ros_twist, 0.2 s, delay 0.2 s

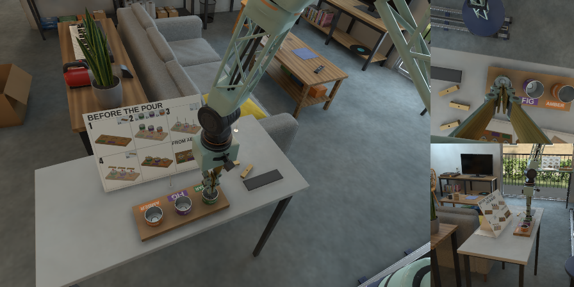R 615 317 95, 0 0 -100, -3 100 0, 2. Base. Camera 172 569 872, 59 -33 -73, -41 -91 8

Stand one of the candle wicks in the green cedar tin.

twist: {linear: {x: 0.000, y: 0.000, z: 0.000}, angular: {x: 0.00, y: 0.00, z: 0.00}}
gripper: {position: 0.020}
cmd_vel: {linear: {x: 0.000, y: 0.000}, angular: {z: 0.00}}
